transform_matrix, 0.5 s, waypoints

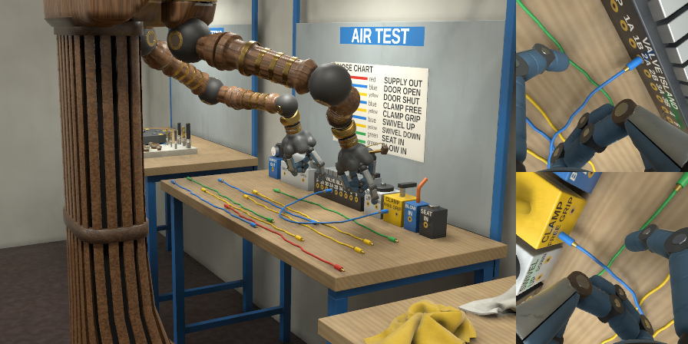R 659 -321 109, 36 -8 -93, -90 22 -37, 0, tips 0 35 115, 50 0 179, 0 -8 139, -51 0 179. L 658 53 109, 37 8 -93, 90 24 37, 0, tips 0 -35 115, 64 0 179, 0 7 139, -64 0 179. Base. Camera -643 -2087 628, 45 87 -20, 89 -46 0
right matrix: -0.234 -0.902 0.363 0.659 -0.972 0.221 -0.077 -0.321 -0.010 -0.371 -0.929 0.109; gripper: 0.000; thumb: 0.000 0.035 0.115; index: 0.050 0.000 0.179; middle: 0.000 -0.008 0.139; ring: -0.051 0.000 0.179
left matrix: -0.255 0.895 0.366 0.658 0.967 0.242 0.082 0.053 -0.015 0.375 -0.927 0.109; gripper: 0.000; thumb: 0.000 -0.035 0.115; index: 0.064 0.000 0.179; middle: 0.000 0.007 0.139; ring: -0.064 0.000 0.179
base: 0.000 0.000 0.000

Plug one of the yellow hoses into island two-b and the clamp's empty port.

right matrix: -0.550 -0.789 0.272 0.600 -0.835 0.525 -0.166 -0.372 -0.012 -0.319 -0.948 0.113; thumb: 0.000 0.034 0.120; index: 0.064 0.000 0.179; middle: 0.000 -0.015 0.128; ring: -0.065 0.000 0.179
left matrix: -0.579 0.770 0.267 0.599 0.815 0.551 0.180 0.090 -0.009 0.322 -0.947 0.113; thumb: 0.000 -0.035 0.122; middle: 0.000 0.015 0.128; ring: -0.065 0.000 0.179
